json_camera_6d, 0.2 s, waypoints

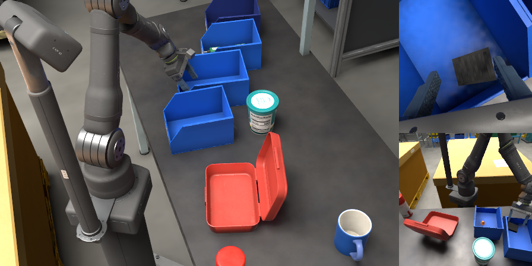R -29 -179 1881, 52 65 56, -21 73 -66, 77. Camera 1311, -6 -69 -73
{"arm": {"position": [-0.029, -0.179, 1.881], "rotation": [0.831, -0.222, -0.510, -0.208, 0.725, -0.656], "gripper": 0.077}}

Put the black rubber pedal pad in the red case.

{"arm": {"position": [-0.027, -0.174, 1.887], "rotation": [0.838, -0.232, -0.494, -0.194, 0.719, -0.668], "gripper": 0.077}}
